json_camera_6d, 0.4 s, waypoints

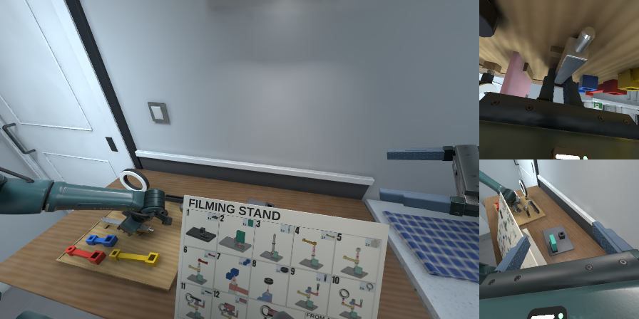R 288 25 301, -67 -2 74, 61 -58 54, 110. L -396 235 571, -69 53 49, -20 52 -83, 15. Base. Camera 531, 0 -85 -53
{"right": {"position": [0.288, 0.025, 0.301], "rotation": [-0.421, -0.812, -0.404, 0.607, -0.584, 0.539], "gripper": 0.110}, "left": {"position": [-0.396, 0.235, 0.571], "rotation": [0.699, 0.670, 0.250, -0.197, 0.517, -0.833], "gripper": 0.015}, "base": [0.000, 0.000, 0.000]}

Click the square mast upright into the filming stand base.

{"right": {"position": [0.288, 0.025, 0.301], "rotation": [-0.421, -0.812, -0.405, 0.607, -0.584, 0.539], "gripper": 0.110}, "left": {"position": [-0.385, 0.131, 0.509], "rotation": [0.719, 0.654, 0.234, -0.199, 0.517, -0.833], "gripper": 0.000}, "base": [0.000, 0.000, 0.000]}
